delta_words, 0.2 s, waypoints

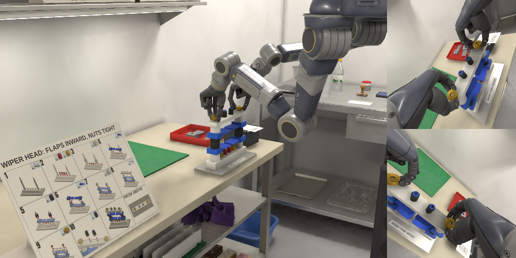R 181 421 1766, 0 100 -1, -87 0 49, 22, tips 13 28 124, 23 66 125, 6 64 125, -10 41 57, -21 41 52. L 81 422 1617, 0 100 -1, 38 0 -93, 22, tips 15 -27 124, 24 -63 125, 6 -65 125, -10 -41 57, -22 -41 52. Base. Camera 1509, 0 28 96, 100 0 0

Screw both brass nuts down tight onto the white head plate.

R left 1 cw 26 close 15t504514497i499494498m500493498r499501499l500501499 L left 1 near 1 cw 26 close 15t499487497i499505499m500506498r500498499l500499499 B500500500
